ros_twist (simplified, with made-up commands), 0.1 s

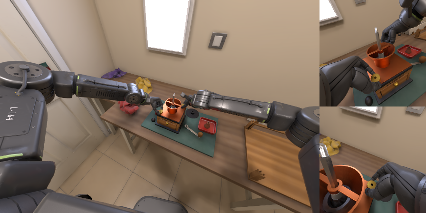R 611 -45 127, 11 42 -90, 97 -25 0, 9, tips 14 24 104, 14 54 105, 6 38 53, -9 36 47, -18 35 43. L 541 85 129, -16 -40 -90, -93 36 1, 10, tips 14 -23 104, 13 -55 105, 6 -37 53, -9 -36 47, -18 -35 43. Base. Camera 136 15 574, 70 13 -71, 18 -98 0

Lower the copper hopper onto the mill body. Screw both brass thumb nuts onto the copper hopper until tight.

right_twist: {linear: {x: -0.006, y: 0.001, z: 0.000}, angular: {x: -0.02, y: 0.08, z: 0.79}}
right_gripper: {position: 0.000}
right_thumb: {thumb_x: -0.010, thumb_y: -0.060, thumb_z: 0.020}
right_index: {index_x: -0.010, index_y: 0.070, index_z: 0.030}
right_middle: {middle_x: 0.000, middle_y: 0.000, middle_z: 0.000}
right_ring: {ring_x: 0.000, ring_y: 0.000, ring_z: 0.000}
right_little: {little_x: 0.000, little_y: 0.000, little_z: 0.000}
left_twist: {linear: {x: -0.020, y: 0.005, z: 0.001}, angular: {x: -0.02, y: 0.08, z: 0.70}}
left_gripper: {position: 0.000}
left_thumb: {thumb_x: 0.029, thumb_y: 0.070, thumb_z: 0.029}
left_index: {index_x: -0.010, index_y: -0.080, index_z: 0.030}
left_middle: {middle_x: 0.000, middle_y: 0.000, middle_z: 0.000}
left_ring: {ring_x: 0.000, ring_y: 0.000, ring_z: 0.000}
left_little: {little_x: 0.000, little_y: 0.000, little_z: 0.000}
cmd_vel: {linear: {x: 0.000, y: 0.000}, angular: {z: 0.00}}
